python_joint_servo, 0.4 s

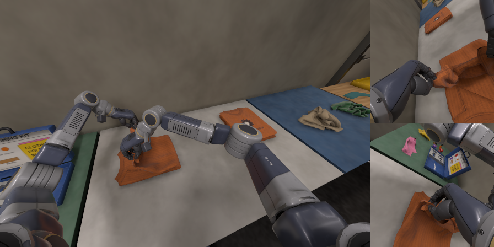R joints -9 79 -78 64 93 -62 -30, 424 221 974, -1 2 -100, -13 99 2, 0, tips 16 45 121, 20 60 126, 4 58 125, -13 52 121, -28 54 109. L joints 46 71 -58 57 88 -82 -55, 605 294 974, 1 -2 -100, -53 85 -3, 0, tips 10 -53 118, 24 -55 125, 4 -60 127, -12 -51 122, -28 -53 109. Torso joints 582. Base. Head 0 42. Camera 118 2 1450, 74 0 -67, 0 -100 0
right.servo_j([-0.155, 1.383, -1.355, 1.124, 1.623, -1.082, -0.523])
right.gripper.move(0.000)
right.move_thumb(0.016, 0.045, 0.121)
right.move_index(0.020, 0.060, 0.126)
right.move_middle(0.004, 0.058, 0.125)
right.move_ring(-0.013, 0.052, 0.121)
right.move_little(-0.028, 0.054, 0.109)
left.servo_j([0.800, 1.243, -1.008, 0.989, 1.528, -1.433, -0.965])
left.gripper.move(0.000)
left.move_thumb(0.010, -0.053, 0.118)
left.move_index(0.024, -0.055, 0.125)
left.move_middle(0.004, -0.060, 0.127)
left.move_ring(-0.012, -0.051, 0.122)
left.move_little(-0.028, -0.053, 0.109)
torso.move(0.582)
base.move(0.000, 0.000, 0.000)
head.move(-0.001, 0.734)

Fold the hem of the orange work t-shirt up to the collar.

right.servo_j([-0.223, 1.340, -1.383, 1.060, 1.599, -1.018, -0.535])
right.move_thumb(0.021, 0.076, 0.102)
right.move_index(0.020, 0.036, 0.115)
right.move_middle(0.005, 0.046, 0.119)
right.move_ring(-0.013, 0.053, 0.121)
left.servo_j([0.834, 1.194, -1.012, 0.958, 1.513, -1.422, -1.050])
left.move_thumb(0.020, -0.076, 0.103)
left.move_index(0.020, -0.036, 0.115)
left.move_middle(0.005, -0.045, 0.119)
torso.move(0.583)
